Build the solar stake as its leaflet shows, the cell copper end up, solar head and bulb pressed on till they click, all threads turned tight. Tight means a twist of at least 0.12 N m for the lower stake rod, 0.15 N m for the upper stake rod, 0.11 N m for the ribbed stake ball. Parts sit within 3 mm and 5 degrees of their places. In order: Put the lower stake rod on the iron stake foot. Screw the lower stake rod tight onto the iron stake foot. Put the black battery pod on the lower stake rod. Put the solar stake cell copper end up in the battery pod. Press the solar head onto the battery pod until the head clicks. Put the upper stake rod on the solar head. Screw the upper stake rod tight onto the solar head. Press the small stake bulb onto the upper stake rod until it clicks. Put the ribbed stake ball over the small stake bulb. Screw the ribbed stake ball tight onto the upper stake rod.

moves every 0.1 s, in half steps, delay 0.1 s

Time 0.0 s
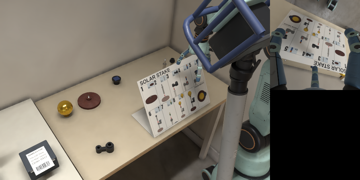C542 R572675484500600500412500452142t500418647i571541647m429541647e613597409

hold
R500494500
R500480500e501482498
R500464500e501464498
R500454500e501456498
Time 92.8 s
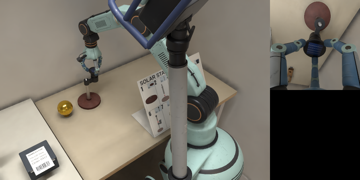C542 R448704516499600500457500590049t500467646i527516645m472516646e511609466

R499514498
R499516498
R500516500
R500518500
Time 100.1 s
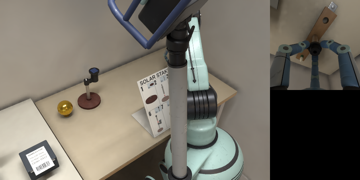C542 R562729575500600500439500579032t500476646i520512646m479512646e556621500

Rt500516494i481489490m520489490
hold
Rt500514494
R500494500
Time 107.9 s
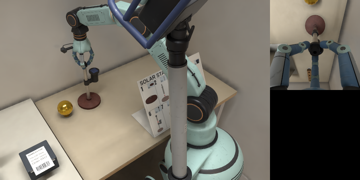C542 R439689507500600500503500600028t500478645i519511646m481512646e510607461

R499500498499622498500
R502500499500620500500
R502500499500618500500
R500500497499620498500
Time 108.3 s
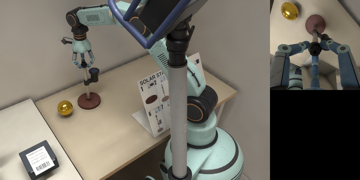C542 R439689507500600499586501550028t500478646i519511646m481511646e510607461

R499500498499620498500i484493492m513491493
R499502498500614497500t500508497i487495495m510493495
R499502498502572499500t500503499i496498499m503498499
R499500498502518499500t500499500i501500500m499501500
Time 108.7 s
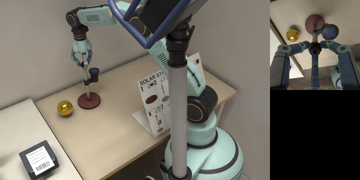C542 R439689507500600500595499470028t500477646i519511646m481511646e509607461

R499502498500454500500t500497500i503501500m498502500
R499502498500406500500t500495500i504502500m496502500
R500500500500384500500m497502500
R500500500500380500500t500498500
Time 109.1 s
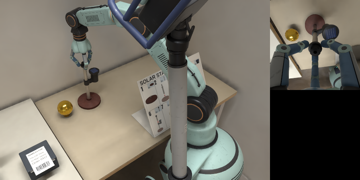C542 R438689507501600500599499512036t500473646i523512646m478513646e509607461

R500500500498380501500t500499500i502501500m498501500
R500500500498380501500t500499500i502502500m498501500
R501500502500380500500
R500500500500382500500
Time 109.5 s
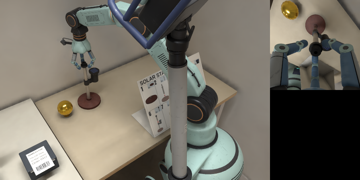C542 R438689507500600500553500585041t500471646i525514646m476514646e509607461

R500500500500380500500t500499500m499501500
R500500500500380500500t500499501
R500500500500380500500
R500500500500382500500
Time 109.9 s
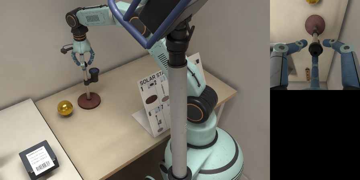C542 R438689507500600500476500597043t500471646i526515647m475515646e509607461

R500500500500382500500
R500500500500380500500
R500500500499382498500
R500500500499380498500
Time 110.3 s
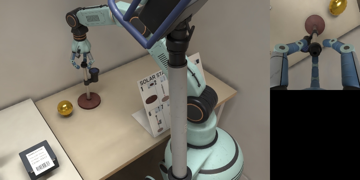C542 R438689507500600500405500532044t500470647i526515647m474515646e509607461

R500500500500380500500
R500500500500380500500
R500500500500380500500
R500500500500380500500
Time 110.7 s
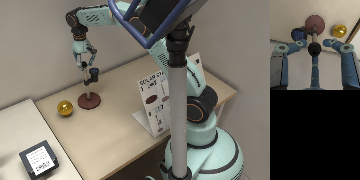C542 R439689507501600500416500446044t500470647i526515647m474515646e509607461

R500500500500382500500
R500500500500380500500
R500500500500382500500
R500500500500380500500
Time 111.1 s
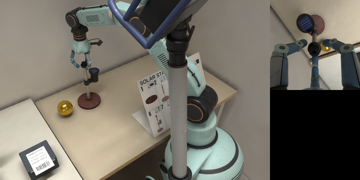C542 R439689507501600500490500400044t500470647i526515647m474515646e509607461

R500500500500382500500
R500500500500388500500t500506500i495497500m504497501
R500500500500428500500i491495500m509494501
R500500500500474500500t500506500i494497500
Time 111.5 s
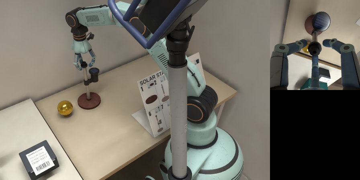C542 R439689507501600500567500425039t500473647i524514647m476514647e509607461

Rt500506500i495498500m505497500
Rt500504498i496498498m503498498
Rt500507497i491494496m508495495
Rt500509495i488492493m512493493
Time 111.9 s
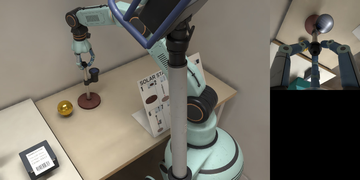C542 R439689507501600500570500429030t500476647i520512647m481511647e509607461

Ri488492494
Rm511494495
R500498500500508500500i489493495
R500498500500550500500
R500498500500594500500
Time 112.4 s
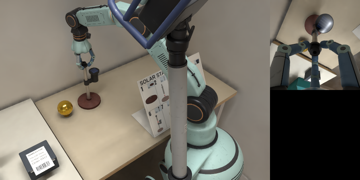C542 R439689507501600500568500427028t500477646i519511646m482511646e509607461

R500498500500614500500t500510497i488493495
R500498500500618500500t500511496i486492494m513492494
R500498500500620500500t500513495i485491492m514491493
R500498500500620500500i484491491m515491492
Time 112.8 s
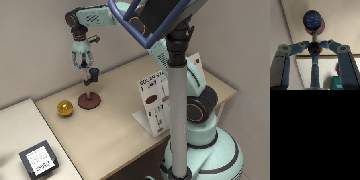C542 R438689507501600500497500400028t500477646i520511646m482511646e509607461

R502498499500618500500
R502498499500618500500i484491492
R502498499500620500500
R502498499500620500500
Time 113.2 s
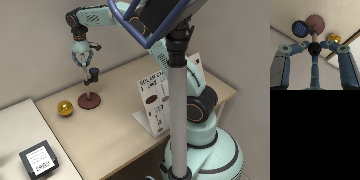C542 R438689507500600500414500449028t500477646i519511646m482511646e509607461

R502498499500620500500
R502498499500622500500
R500498497500618500500
R500498497500620500500
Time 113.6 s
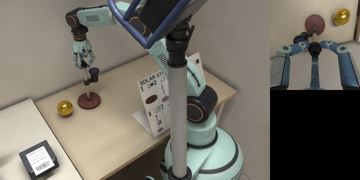C542 R438689507500600500403500526028t500477646i519511646m482511646e509607461

R500498497500618500500
R500498497500620500500
R500498497500620500500i485489492
R500498497500622500500
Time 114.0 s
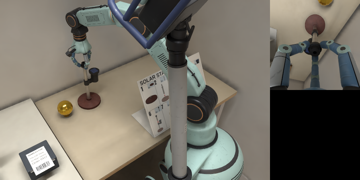C542 R439689507501600500470500596028t500478646i519511646m482511646e509607461

R500498497500620500500
R499498498500618500500
R499498498500618500500
R499498498500618500500
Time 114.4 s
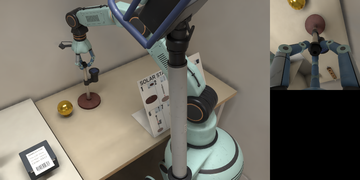C542 R439689507501600500557500582028t500477646i519511646m482511646e509607461

R499498498501620502500
R499500498501620502500
R499498498500620500500
R499498498500612500500t500509496i488492494m511493494
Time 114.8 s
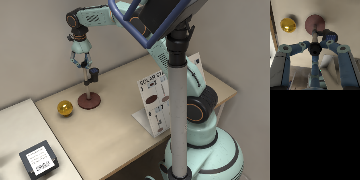C542 R439689507500600500600500507028t500477646i519511646m482511646e509607461

R500500500500570500500t500503499i496497499m504497499
R500498500498520501500t500499500i501501500m499500500
R500498500498456501500t500497500i502502500m497502500
R501500502500406500500t500495500i504502500m495503500
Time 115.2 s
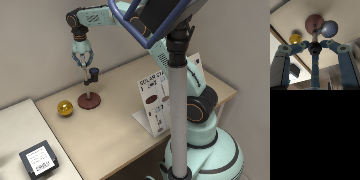C542 R439689507500600500594500467030t500476647i521511647m481512647e509607461

R501500502501382502500t500494500i505502500m493504500
R500500500501380502500t500496500i504502500
R500500500500382500500m497501500
R500500500502380499500
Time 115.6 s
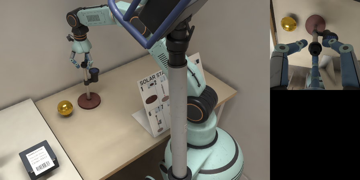C542 R439689507499600500590501543042t500470647i525514647m475515647e510607461

R500502500501382502500
R500500500501380502500
R500500500500380500500
R500500500500380500500
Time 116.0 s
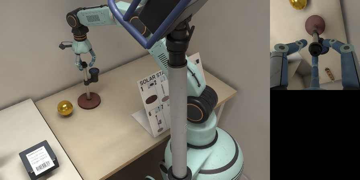C542 R439689507499600500522500597044t500470647i526515647m474515647e510607461

R500500500500382500500
R500500500500382500500
R500500500500380500500
R500500500501380502500
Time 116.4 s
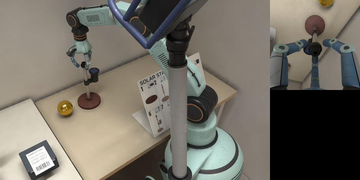C542 R439689507500600500438500578044t500470647i526515647m474515647e509607461

R500500500501380502500
R500500500502380499500
R500500500502380499500
R500500500500380500500
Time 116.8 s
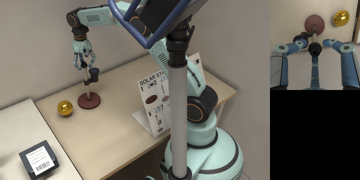C542 R439689507500600500401500489044t500470647i526515647m474515647e509607461

R500500500500382500500
R500500500501378502500
R500500500501378502500
R500500500500382500500
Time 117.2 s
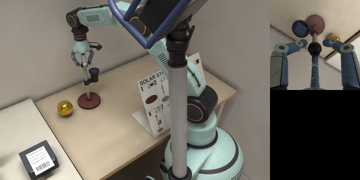C542 R439689507500600500438500421044t500470647i526515647m474515647e509607461

R500500500500382500500
R500500500501382502500
R500500500501380502500
R500500500503388500500t500506500i495497500m505497500
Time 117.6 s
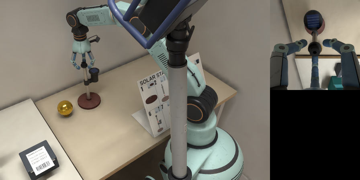C542 R438689507499600499522500402044t500470647i526515647m474515647e509607461

R500500500502430499500t500502499i498499499m502498499
R500500500500474500500t500506498i492495497m508495497
R500500500t500505500i496498500m504497500
Rt500503501m503499501
